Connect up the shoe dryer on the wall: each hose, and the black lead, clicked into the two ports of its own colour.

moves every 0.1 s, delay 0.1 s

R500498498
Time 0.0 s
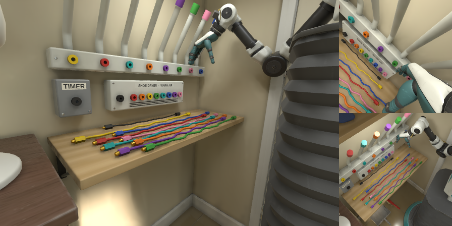C512 R539473455500600500416500555096t515488623i521606624m504606625r487607622l472604602e619474434

Rm500498500
Ri498500500m500481499r500489501l500498501
Ri496500500m500456485r500458494l502476507
Ri495500500m502445462r502437467l506446496
Rm502459456r503450447l507439468
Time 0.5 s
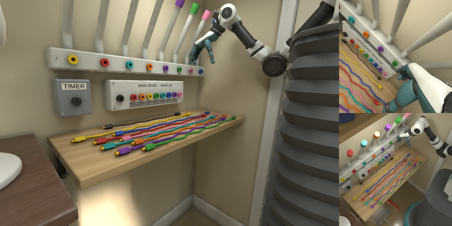C512 R538473454500600500416500555080t515488623i517606624m504561609r488562613l474577609e619474434

Ri498500500m502483469r502477457l505462455
Rl501489465
Rm500499494l500500486
Rm500500496r500500498l500501494
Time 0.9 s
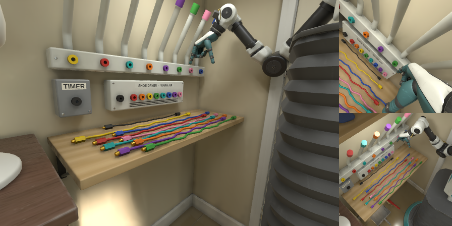C512 R539473454500600500416500555072t515488623i515605624m506544577r490539570l478538563e619474434

Rm500500497r500500498 B499502502
Rr500500498 B495509508
Rr500500498 B490518516
R500497495 B484527524
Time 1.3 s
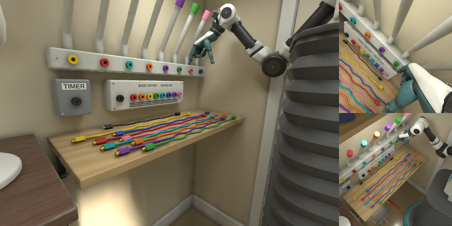C512 R536473450500600499415501553072t515488623i515605624m506544575r490539568l478539560e617474431

Rr500500498 B479535531
Rr500501499 B475542537
Rr500501499 B472546542
B470549544
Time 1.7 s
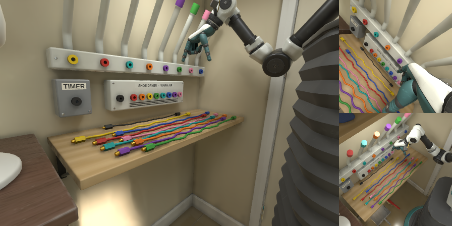C512 R523473418500600500410500543072t515488623i515605624m506544575r490540566l478539560e607474412

B470549545
B470549545
B472546542
B475542538
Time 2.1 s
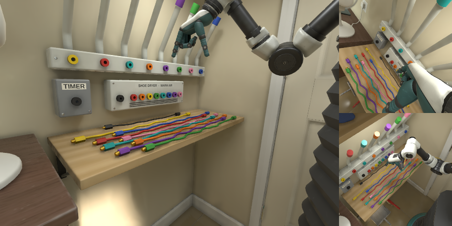C512 R515473388500600500406501533072t515488623i515605624m506544575r490540566l478539560e599474388

B479535532
B483528526
B489520518
B494511510
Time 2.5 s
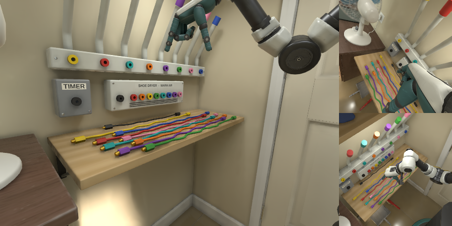C512 R512472365500600500403500526072t515488623i515605624m506544575r490540566l478539560e595474373

hold
hold
hold
hold
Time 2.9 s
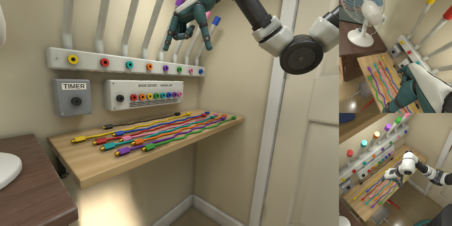C512 R511473365500600499403501525072t515488623i515605624m506544575r490540566l478539560e595474372

hold
hold
hold
hold
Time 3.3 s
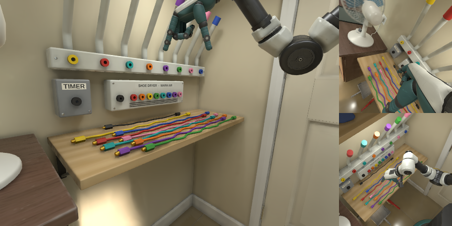C512 R511473364500600500403500525072t515488623i515605624m506544575r490540566l478539560e594474371

hold
hold
R501498498
R501498497499501501500
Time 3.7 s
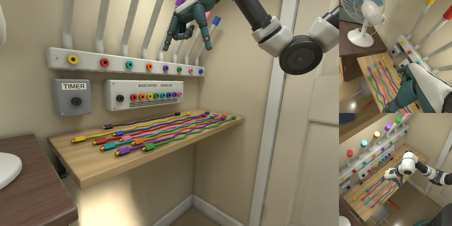C512 R511473364500600500403500525072t515488623i515605624m506544575r490540566l478539560e594474372

R501498497497502502500
R502499498496502502500
R503499498495503503500
R503499498494504503500
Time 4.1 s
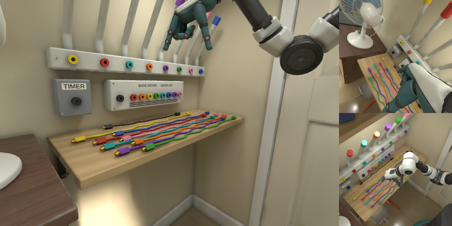C512 R512473364498600495404499528072t515488623i515605624m506544575r490540566l478539560e596474373

R504499497493504504500
R504498496492505504500
R505498495490505504500
R505497495488506504500
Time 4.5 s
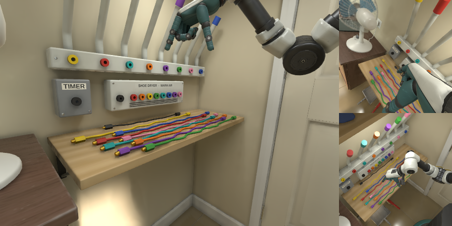C512 R513473363492599485406497534072t515488623i515605624m506544575r490540566l478539560e601474376

R506497494486506504500
R507496493485507504500
R508495492483508504500
R509493491482509504500
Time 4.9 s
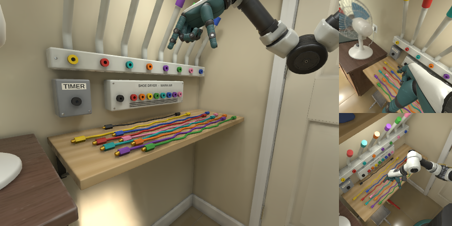C512 R515472360485594468409499542072t515488623i515605624m506544575r490540566l478539560e608472381

R510492490480509503500
R511490489478509502500
R512488488475510502500
R513486487473511501500
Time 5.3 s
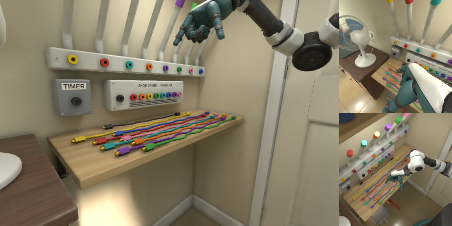C512 R518468356476581447415509552072t515488623i515606624m506544575r490540566l478539560e616468387

R513484487472511499500
R513481487470511498500
R512478487468512497500
R512476487465513496500
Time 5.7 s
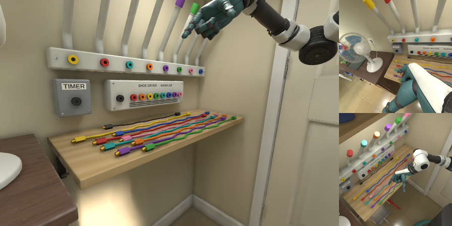C512 R522461350467557425423531557072t515488623i515605624m506544575r490540566l478539560e626461393

R510473488463514494500
R508471489461514493500
R506468491460515491500
R504466493458516490500
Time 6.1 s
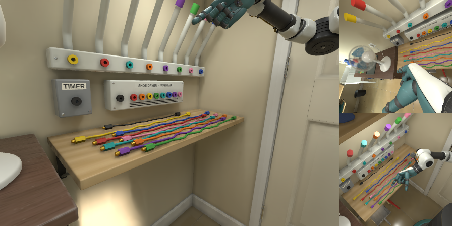C512 R526448346452514413439566544072t515488623i515606624m506544575r490540566l478539560e634452398

R501464497456517489500
R498465501454517489500
R495466506452518488500
R493467510451519487500
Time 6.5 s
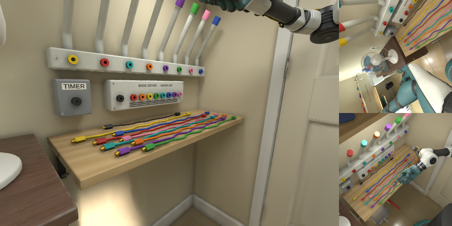C512 R525433348433474431457590508072t515488623i515606624m506544575r490540566l478539560e639441403

R490469515449520486500
R488474519449520486500
R486479524448521485500
R486485527448522485500
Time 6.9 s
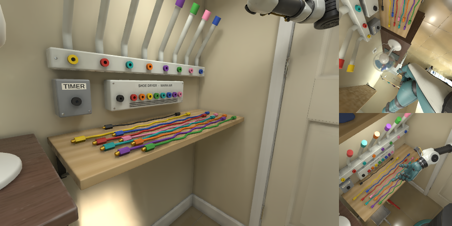C512 R520424358413456476468585458072t515488623i515606624m506544575r490540566l478539560e642428406

R486491531448523485500
R487498533449524486500
R488504535450526487500
R490510535451527488500
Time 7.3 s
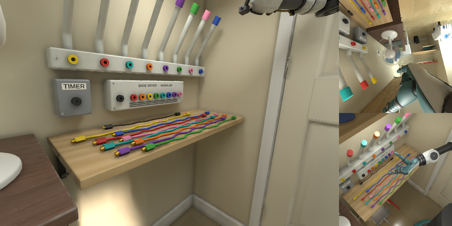C512 R516424371407470524463556425072t515488623i515606624m506544575r490540566l478539560e641417407

R493515535454528489500
R497519535456529491500
R501523535458531492500
R504525534461532494500
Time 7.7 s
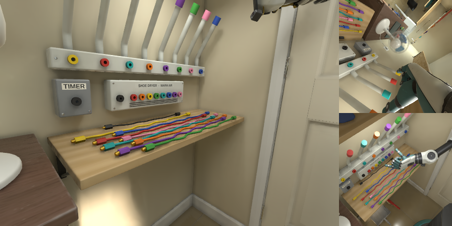C512 R516433389426511566435511425072t515488623i515606624m506544575r490540566l478539560e637407408

R508526533464533496500
R512526531467534498500
R516526529471534499500
R519524527475534501500
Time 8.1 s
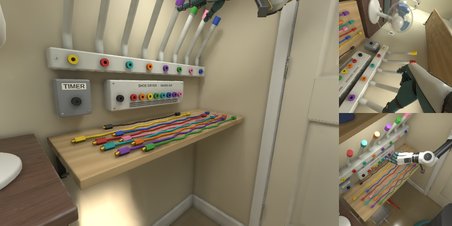C512 R521444400455541579411489455072t515488623i515606624m506544575r490540566l478539560e631398407

R521522524480534502500
R523519522483533503500
R525516520487532503500
R526513518490530504500
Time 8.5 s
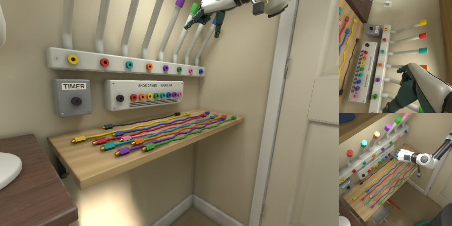C512 R533453410490560579402479504072t515488623i515606624m506544575r490540566l478539560e625392406

R526510516494529504500
R526508514496527505500
R525505512499525505500
R524503510500523505500
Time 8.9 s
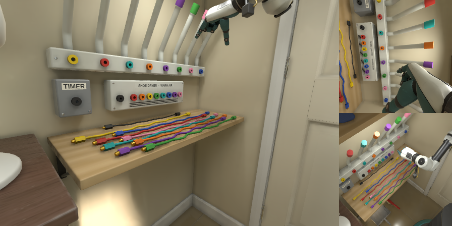C512 R544457415513564576411474537072t515488623i515606624m506544575r490540566l478539560e619388404

R523501509502520505500
R522499507503518504500
R520498506504516504500
R517496504505515504500
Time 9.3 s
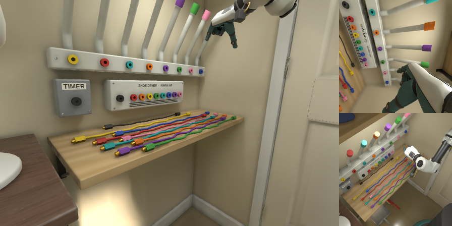C512 R552457418526562574423467555072t515488623i515606624m506544575r490540566l478539560e614386403

R515496503505513503500
R513495502505511503500
R512496502504509502500
R510496501504507502500
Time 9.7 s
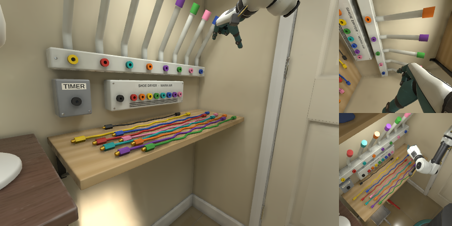C512 R557456419534559573433461563072t515488623i515606624m506544575r490540566l478539560e610384402

R508496500503505502500
R505497499503504501500
R503497499
R501498499501501500500
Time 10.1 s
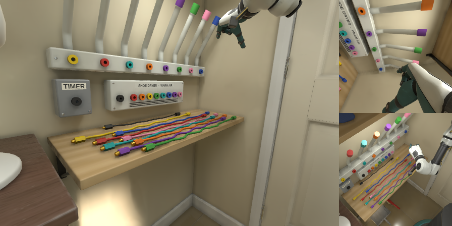C512 R559455420536557574436458564072t515488623i515606624m506544575r490540566l478539560e608383401

hold
hold
hold
hold
hold
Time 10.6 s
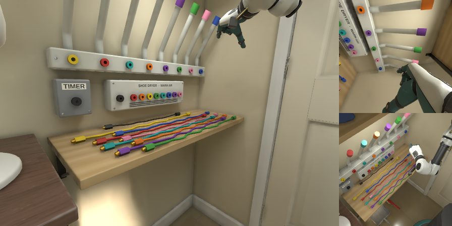C512 R560455420536557573436458564072t515488623i515606624m506544575r490540566l478539560e609383401

hold
R499497497
R499497496
hold
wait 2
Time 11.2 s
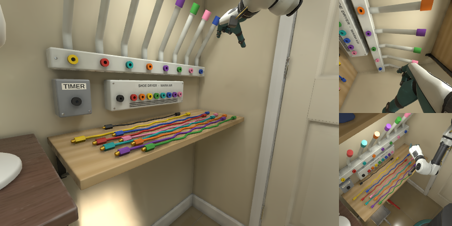C512 R559455419536557573436458564072t515488623i515606624m506544575r490540566l478539560e608382401

B501500499
B507504490
B518511476
B529517461
B534520455
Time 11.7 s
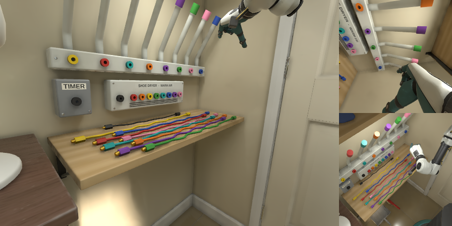C512 R563455421540558571440458568072t515488623i515606624m506544575r490540566l478539560e608382399

B530518460
B520512474
hold
hold
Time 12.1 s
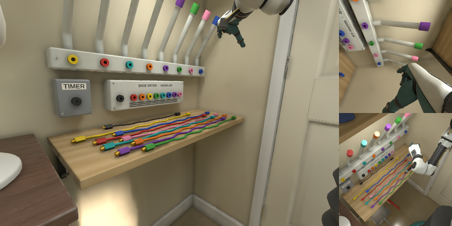C512 R560455421547557568445458573072t515488623i515606624m506544575r490540566l478539560e609383397

hold
hold
hold
hold
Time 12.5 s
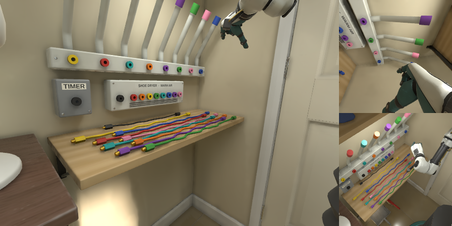C512 R564455422546558568446458573072t515488623i515606624m506544575r490540566l478539560e608382397

hold
hold
R502499500
hold
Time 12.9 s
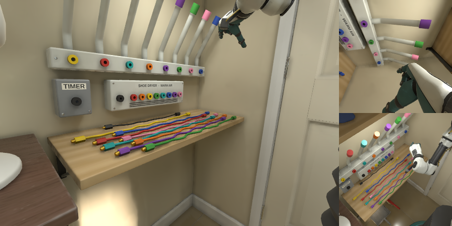C512 R562455422546557568445458573072t515488623i515606624m506544575r490540566l478539560e608383397

hold
hold
R499498499
R500498501
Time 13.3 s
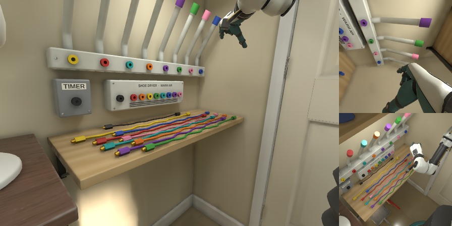C512 R563455422546557568445458573072t515488623i515606624m506544575r490540566l478539560e608383397

R501497504500501500500
R503496507499501500500
R504494509499501499500
R505494512499502499500
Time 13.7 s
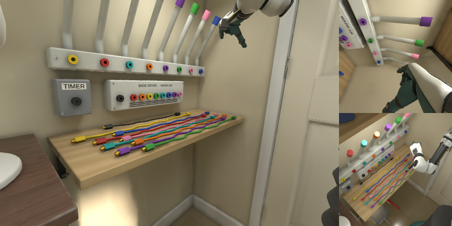C512 R564454425547558567446459574072t515488623i515606624m506544575r490540566l478539560e613385398

R506493515499502499500
R508493517498502499500
R510494519497502498500
R512495520497502497500
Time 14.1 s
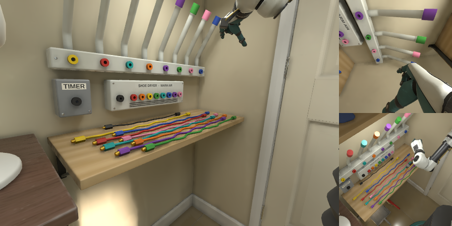C512 R566452430549559564447461576072t515488623i515606624m506544575r490540566l478539560e624392400

R513496521497502497500
R514498521497502497500
R515501521497502497500
R516504520496502496500
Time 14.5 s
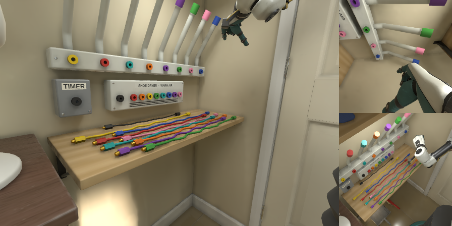C512 R572452439554560559448468579072t515488623i515606624m506544575r490540566l478539560e635405400

R516507518496502495500
R516510516495501495500
R514513514495501494500
R512517512494500494500
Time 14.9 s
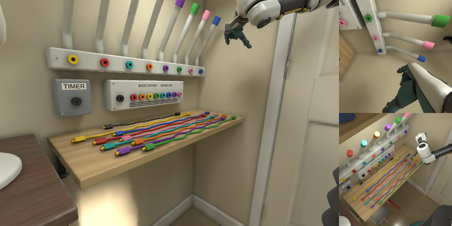C512 R579456446559561554448476582072t515488623i515606624m506544575r490540566l478539560e644424398

R509518509494499493500e505555485
R506521506493499494500e501562482
R503522503493498494500e494554483
R500523501493498493500
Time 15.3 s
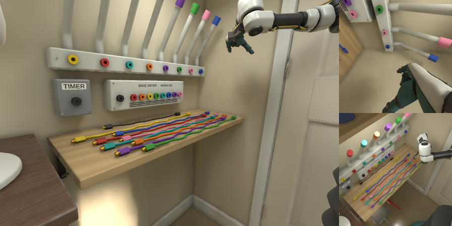C512 R582462448562560550446487583072t515488623i515606624m506544575r490540566l478539560e644444392

R498522499493497493500
R495521497494497494500
R494519496494496494500
R493518495495496495500
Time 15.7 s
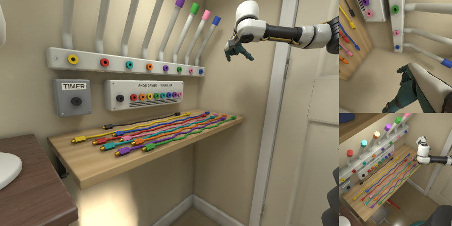C512 R582472448566560546443500582072t515488623i515606624m506544575r490540566l478539560e638459385

R493515495495496495500
R493512495496497496500
R493509495497498497500
R495506496498498498500
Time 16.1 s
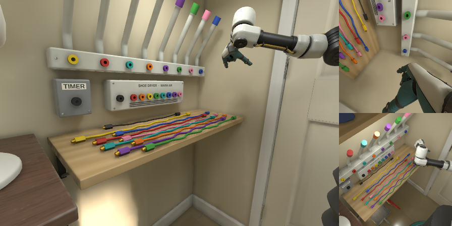C512 R579477447567559546439507579072t515488623i515606624m506544575r490540566l478539560e633467381

R497503497
hold
hold
hold
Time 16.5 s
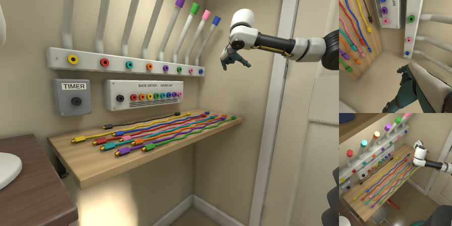C512 R579479446567559546438509578072t515488623i515606624m506544575r490540566l478539560e633468380

R499499499
R499502499e500502501
R499508499e501508502
R500515499e502514503
R500522499e502520503
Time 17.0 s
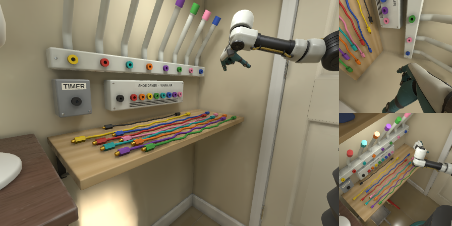C512 R578481446567559546438509578072t515488623i515606624m506544575r490540566l478539560e633471380

R499527499e502523502
R499528499e502523502
R499525499e502521503
R499522499500500499500e503518505
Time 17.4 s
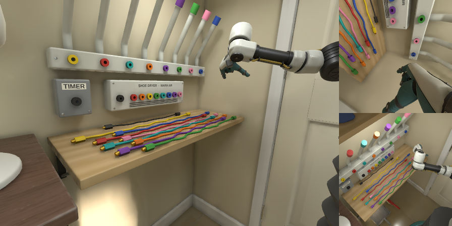C512 R579492446567558546439509578072t515488623i515606624m506544575r490540566l478539560e633480380

R499522499e503518506
R500524499e504519506
R500522499e505515508
R500523499e505515508
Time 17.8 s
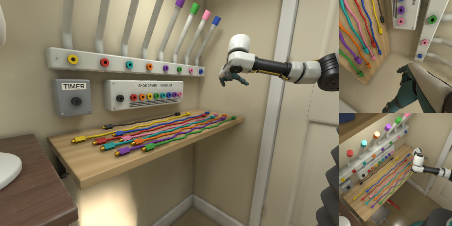C512 R579502446568558546439510578072t515488623i515606624m506544575r490540566l478539560e634488382

R499523498e505515508
R499523499e506513509
R499523499e506511510
R500523499e507507512
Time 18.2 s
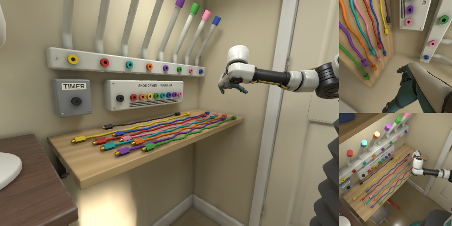C512 R578510446568558546439510578072t515488623i515606624m506544575r490540566l478539560e636493385

R500521499e508501515
R500516499500500501500e510486521
R499508499e508481518
R499501498e505484511
